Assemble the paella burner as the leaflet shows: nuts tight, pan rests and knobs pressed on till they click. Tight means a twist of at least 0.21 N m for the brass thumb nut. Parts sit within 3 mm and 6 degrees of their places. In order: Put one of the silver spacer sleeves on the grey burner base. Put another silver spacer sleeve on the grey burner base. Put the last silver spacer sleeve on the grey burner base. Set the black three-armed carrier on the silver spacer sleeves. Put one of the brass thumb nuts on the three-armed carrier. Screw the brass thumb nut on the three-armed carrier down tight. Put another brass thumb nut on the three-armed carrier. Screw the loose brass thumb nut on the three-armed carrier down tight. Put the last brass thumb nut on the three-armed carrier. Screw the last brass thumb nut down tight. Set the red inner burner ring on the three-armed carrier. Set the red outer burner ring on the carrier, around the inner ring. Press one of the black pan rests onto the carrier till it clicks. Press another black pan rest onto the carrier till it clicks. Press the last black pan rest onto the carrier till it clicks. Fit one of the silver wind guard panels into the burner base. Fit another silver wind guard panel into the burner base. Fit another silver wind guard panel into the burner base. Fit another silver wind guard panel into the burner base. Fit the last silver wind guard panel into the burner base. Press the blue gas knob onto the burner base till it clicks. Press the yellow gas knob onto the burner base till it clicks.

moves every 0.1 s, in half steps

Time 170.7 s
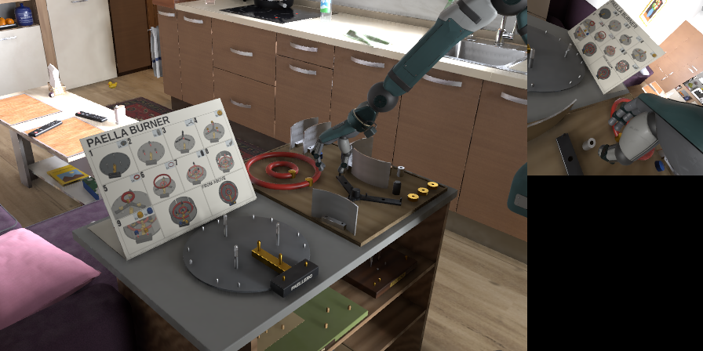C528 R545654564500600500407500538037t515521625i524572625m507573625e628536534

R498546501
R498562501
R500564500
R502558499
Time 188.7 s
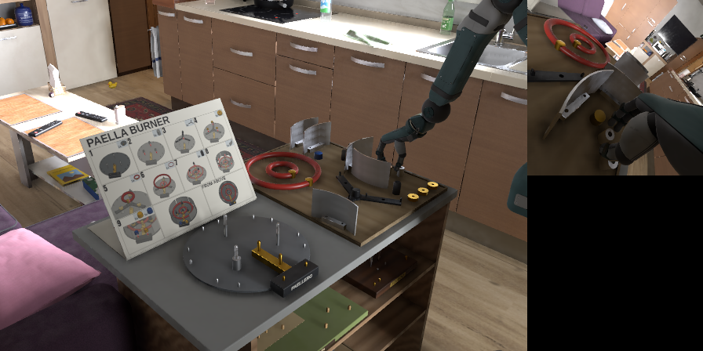C528 R597674606500600500435500576031t515524624i524570625m507570625e641540559

R502516499
hold
hold
hold
Rt500504500i500495500m500495500
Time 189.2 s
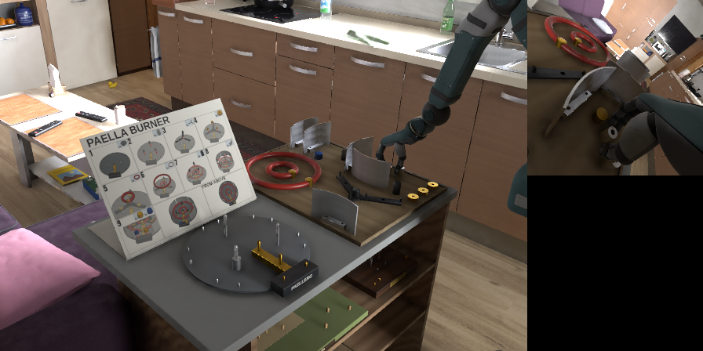C528 R597675606500600500435500576031t515524624i524570625m507570625e641541560

hold
Rt500504500i500495500m500494500
Rt500504500i500495500m500494500
Ri500495500m500494500
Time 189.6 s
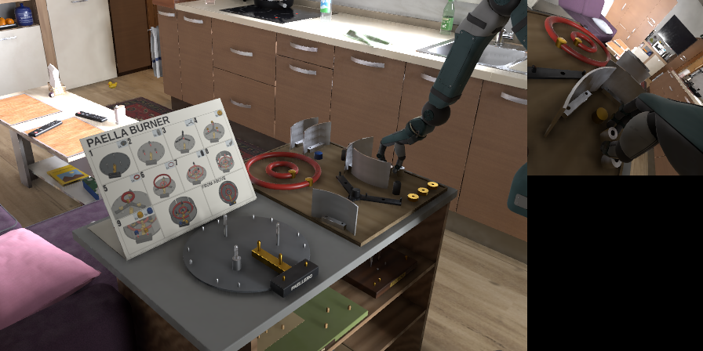C528 R597675606500600500435500576020t515528624i524564625m507563626e641541560

Rt500503500i500495500m500494500
Rt500504500i500494500m500494500
Rt500502499i499499499m500499499
Rt501507498i499497499m500497498
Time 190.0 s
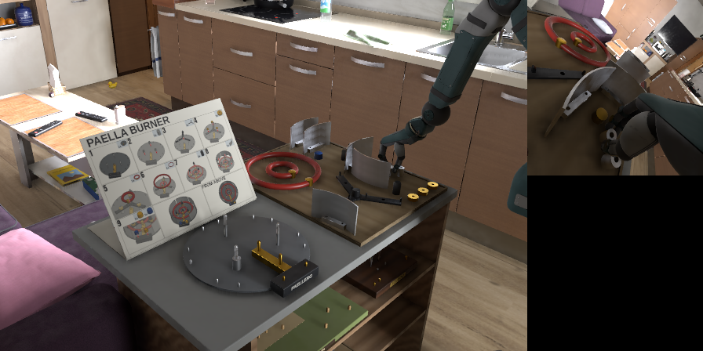C528 R597675606500600500435500576015t515529625i524559626m507559626e641541560

Rt501512497i499496498m499495497
Rt501512496i499494498
Rt501512497i499493498m499493497
hold
